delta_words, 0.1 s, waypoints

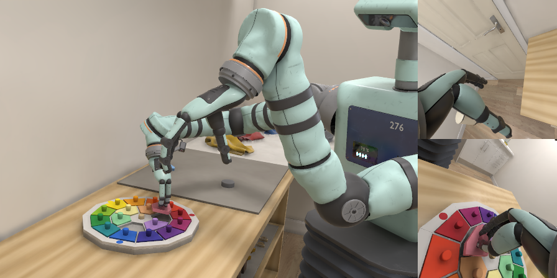R -89 441 1049, 0 100 1, 23 1 -97, 6, tips 13 30 104, 20 49 105, 5 48 105. L -3 178 580, 0 100 0, 87 0 49, 81, tips 13 10 103, 18 -89 104, 3 -89 105. Base. Camera 504, 2 24 97, 100 -8 0

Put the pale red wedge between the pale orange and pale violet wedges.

R right 1 down 8 near 7 ccw 2 close 6t501511497i499495498m500495498 L up 1 away 1 B500500500
